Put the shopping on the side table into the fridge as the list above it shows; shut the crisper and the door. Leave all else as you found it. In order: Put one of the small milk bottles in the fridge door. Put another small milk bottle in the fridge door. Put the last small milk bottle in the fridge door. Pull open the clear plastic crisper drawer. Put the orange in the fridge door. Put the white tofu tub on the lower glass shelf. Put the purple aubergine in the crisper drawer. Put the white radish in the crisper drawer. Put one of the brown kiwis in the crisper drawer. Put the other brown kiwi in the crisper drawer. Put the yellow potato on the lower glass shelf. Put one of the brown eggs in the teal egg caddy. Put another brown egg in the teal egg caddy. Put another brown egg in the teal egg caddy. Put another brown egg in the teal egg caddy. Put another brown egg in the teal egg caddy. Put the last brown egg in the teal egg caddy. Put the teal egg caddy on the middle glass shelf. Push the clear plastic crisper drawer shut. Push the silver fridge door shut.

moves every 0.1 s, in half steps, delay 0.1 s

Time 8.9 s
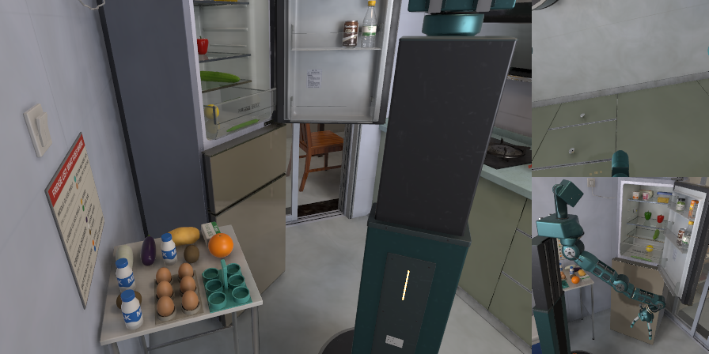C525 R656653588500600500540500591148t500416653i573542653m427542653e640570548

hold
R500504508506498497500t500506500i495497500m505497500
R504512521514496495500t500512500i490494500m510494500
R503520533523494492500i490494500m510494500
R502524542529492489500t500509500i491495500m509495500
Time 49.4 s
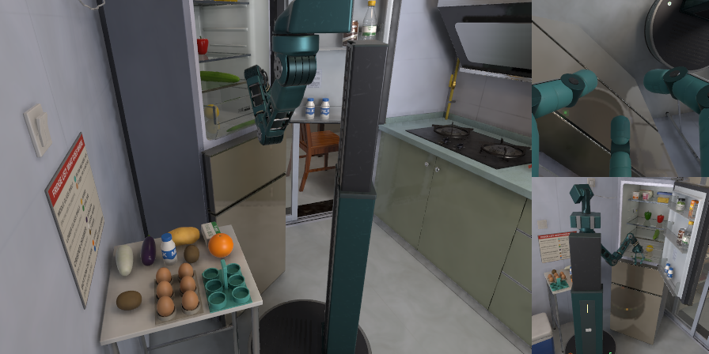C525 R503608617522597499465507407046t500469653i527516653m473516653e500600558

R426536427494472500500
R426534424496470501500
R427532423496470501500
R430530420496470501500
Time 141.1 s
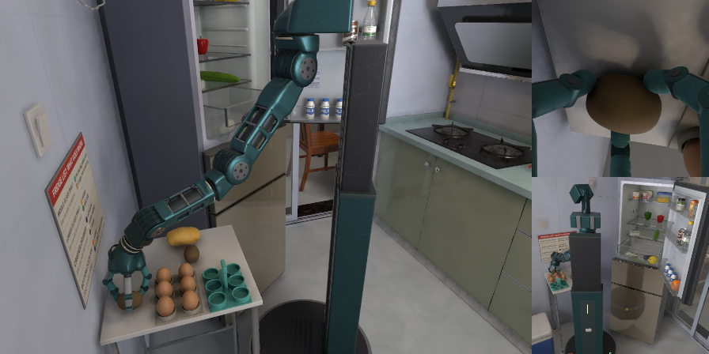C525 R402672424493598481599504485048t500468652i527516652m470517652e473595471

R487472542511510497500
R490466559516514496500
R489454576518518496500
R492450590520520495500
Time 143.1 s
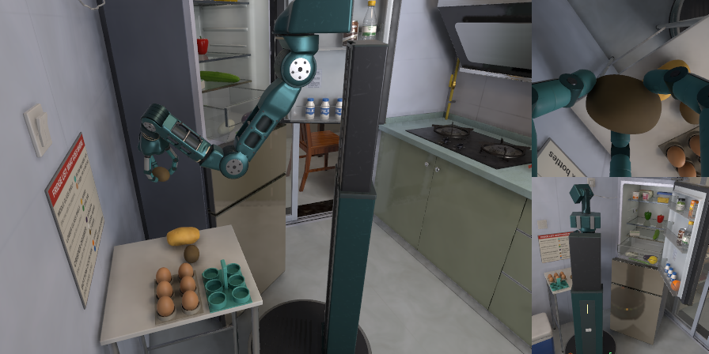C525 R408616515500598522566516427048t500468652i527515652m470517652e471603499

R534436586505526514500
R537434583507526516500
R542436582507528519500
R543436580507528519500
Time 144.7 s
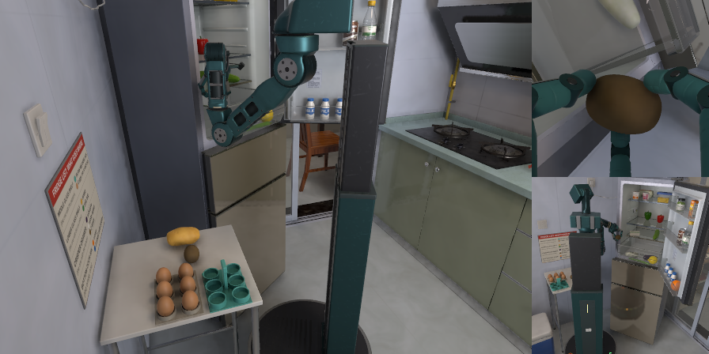C525 R450565587480584550484547413048t500468652i527515652m470517652e464590540

R544494602492510491500m515489494
R534502606485506490500m515489494
R525514608476502492500m515489494
R521526607470498495500m515489494
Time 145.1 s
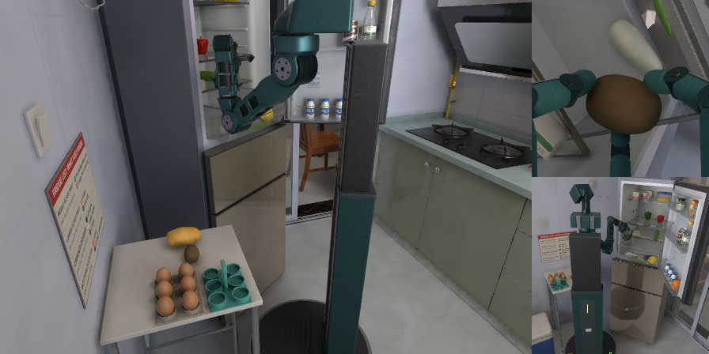C525 R460563609490589545479543412048t500468652i527515652m470517652e471584557

R518538601466498502500m515489494
R516548590464500509500m515489494
R513556578464504515500m515489494
R511560570467506517500m515489494
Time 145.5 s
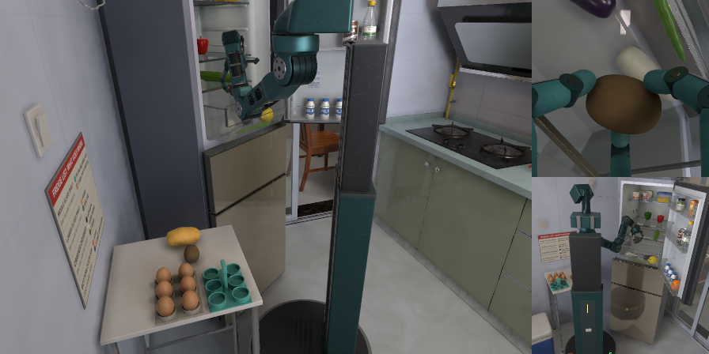C525 R464571630490597521480519404048t500468652i527515652m470517652e482576572

R507562562470510520500m515489494
R504562557471516522500m515489494
R500564552475520523500m515489494
R494566552479522525500m515489494
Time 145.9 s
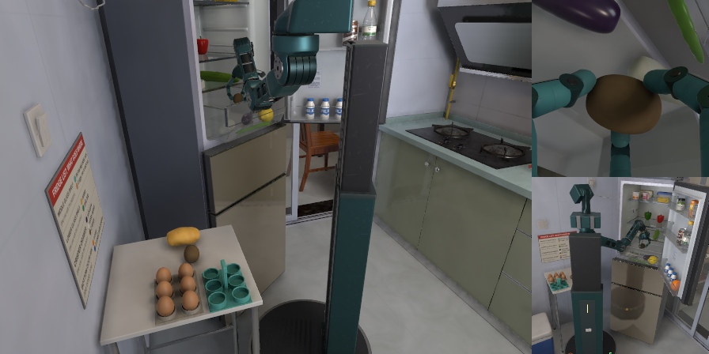C525 R466584643477597498471492405048t500468652i527515652m470517652e492570581

R480568552487522524500m515489494
R467566550492520521500m515489494
R462560539498514513500m515489494
R464550526503510506500m515489494
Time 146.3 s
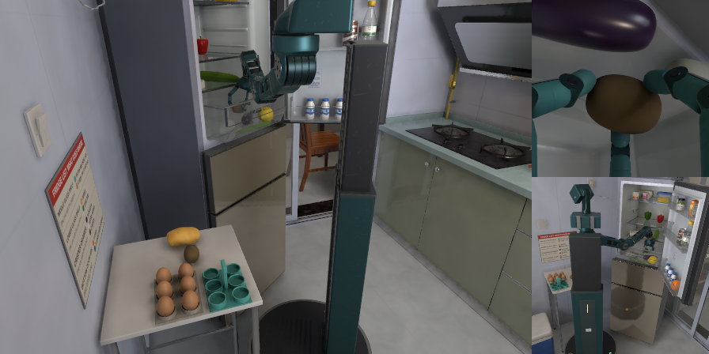C525 R462600656459591491459473413048t500468652i527515652m470517652e496562585

R468538513m515489494
R474530505504502502500m515489494
R482522501m515488494
R487516498m515488494
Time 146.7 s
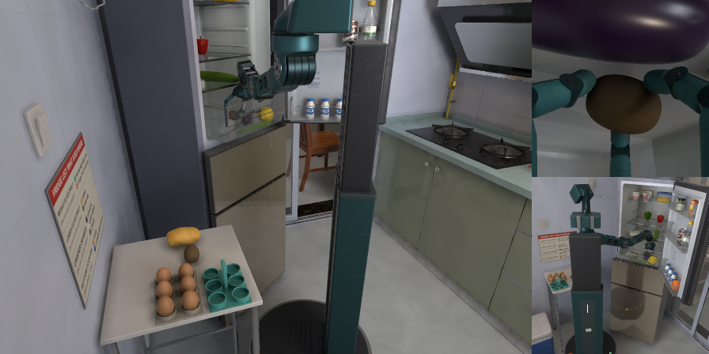C525 R457607659458590494457474414048t500468652i527515652m470517652e494561585

R493508498m515488494
Rm515488494
Rm515488494
Ri485492495m515488494
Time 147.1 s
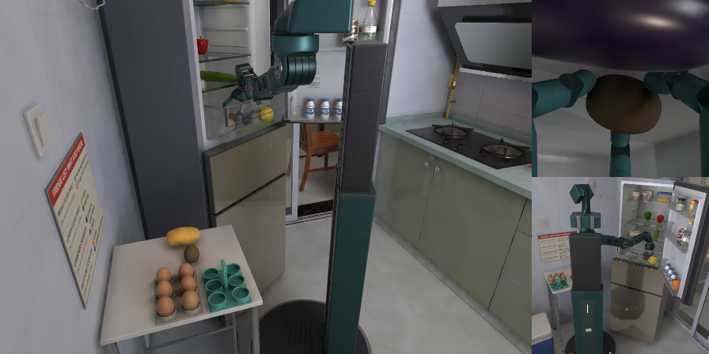C525 R455610659457590495456475414048t500468652i527515652m470517652e493562584

Rt500509497i489494496m511491495
R500500500t500503499i496498499m504497499
R500502500t500499500i501500500m499500500
Rt500499500m499501500
Rt500498500i501501500m499501500
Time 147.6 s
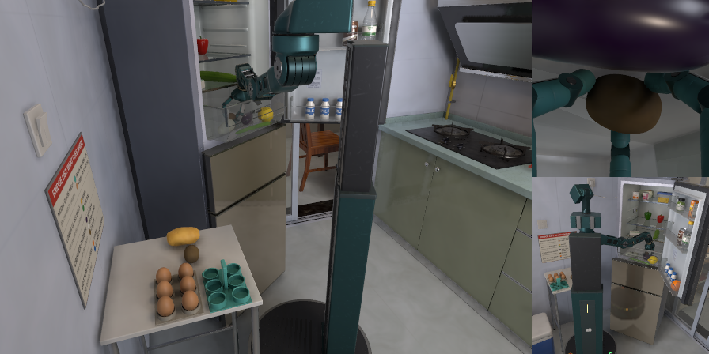C525 R455610659457590495456475414050t500467652i528516652m469518652e493562584

Rt500498500i502501500m499501500
R501496499t500494500i506503500m496503500
R511480500t500493500i508504500m494504500
R523464501499498501500i506503500m495503500
